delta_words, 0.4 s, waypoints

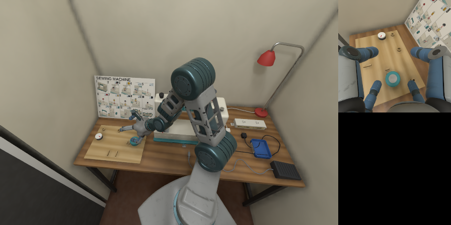R -210 662 483, -70 63 32, 70 54 47, 100, tips 0 -60 157, 59 0 157, 0 59 157, -59 0 157. Base. Head -26 47. Camera 1532, 0 74 68, 100 0 0

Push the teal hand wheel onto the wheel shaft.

R left 24 down 90 away 3 tipaway 1 cw 2 tipleft 4 open 1t500500500i500500500m500500500r500500500 B500500500
